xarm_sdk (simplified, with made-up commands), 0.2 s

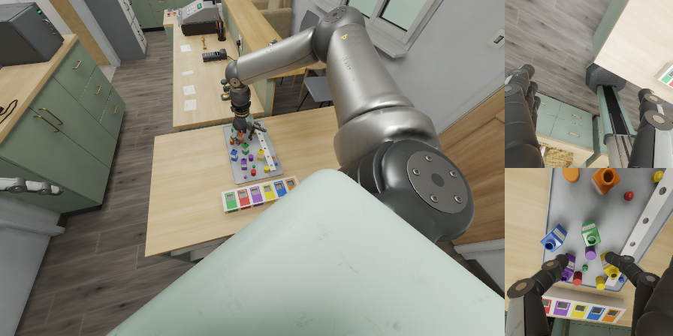R 563 -352 986, -1 -3 -100, -4 -100 3, 47, tips 0 -36 145, 23 103 129, 0 29 146, -23 102 130. L 491 268 1253, 0 0 -100, 0 -100 0, 126, tips 0 76 145, 23 -74 147, 0 -74 147, -23 -74 147. Base. Head -38 57. Camera 111 -44 1578, 43 -34 -84, -62 -79 0
right.set_servo_cartesian([563.5, -352.4, 985.6, 178.1, 0.4, -2.2])
right.set_gripper_position(317)
right.move_thumb(0.0, -36.0, 145.3)
right.move_index(23.0, 102.9, 128.9)
right.move_middle(0.0, 28.7, 146.5)
right.move_ring(-23.0, 102.3, 129.5)
left.set_servo_cartesian([491.0, 268.5, 1252.9, -180.0, 0.1, 0.0])
left.set_gripper_position(850)
left.move_thumb(0.0, 75.7, 144.9)
left.move_index(23.0, -74.0, 146.6)
left.move_middle(0.0, -74.0, 146.6)
left.move_ring(-23.0, -74.0, 146.6)
base.move(0.0, 0.0, 0.0)
head.move(-38.0, 57.0)

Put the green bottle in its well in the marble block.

right.set_servo_cartesian([564.5, -365.1, 965.7, 178.1, 0.3, 9.2])
right.set_gripper_position(86)
right.move_thumb(0.0, -26.3, 143.3)
right.move_index(23.0, 100.9, 130.9)
right.move_middle(0.0, 15.4, 141.9)
right.move_ring(-23.0, 101.6, 129.8)
left.set_servo_cartesian([491.1, 268.6, 1253.2, -180.0, 0.2, 0.0])
base.move(0.0, 0.1, 0.0)
